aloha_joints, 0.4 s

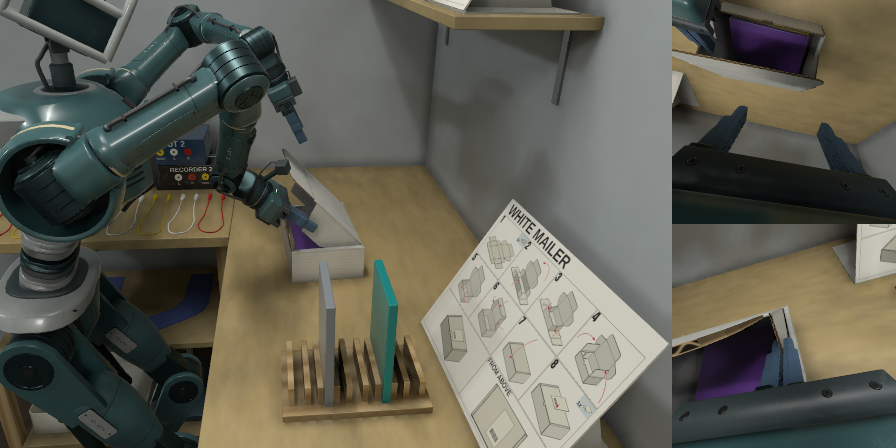R joints 121 -4 -132 118 -130 70 142, 466 -3 135, 80 -2 -60, -5 -100 -4, 2. L joints 131 44 -111 114 97 -76 65, 467 164 294, 42 -1 -91, 5 100 1, 90. Torso joints 385. Base. Camera 294 -1061 664, 19 88 -44, 98 -20 2
[2.287, 0.763, -1.940, 1.997, 1.692, -1.320, 1.128, 0.82, 2.118, -0.074, -2.312, 2.059, -2.274, 1.215, 2.479, 0.02, 0.385, 0.000, 0.000, 0.000]

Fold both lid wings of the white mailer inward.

[2.220, 0.589, -1.941, 2.029, 1.628, -1.249, 1.386, 0.82, 2.116, -0.074, -2.313, 2.058, -2.275, 1.215, 2.480, 0.23, 0.386, 0.000, 0.000, 0.000]
